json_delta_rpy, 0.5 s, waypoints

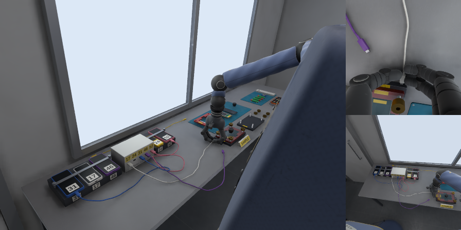R 579 -554 6, 2 -5 -100, 99 15 1, 3, tips 0 -15 158, 15 10 159, -15 13 160. Base. Camera 39 439 707, 59 -68 -44, -74 -67 4

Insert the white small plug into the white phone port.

{"arm": {"position": {"x": -0.1, "y": 2.4, "z": 23.1}, "grip": 0.00, "thumb": {"thumb_x": 0.0, "thumb_y": 1.8, "thumb_z": -1.1}, "index": {"index_x": 0.0, "index_y": -1.1, "index_z": -0.5}, "middle": {"middle_x": 0.0, "middle_y": -3.7, "middle_z": -2.0}}, "base": {"forward": 0.2, "left": 0.0, "turn_left": 0.0}}
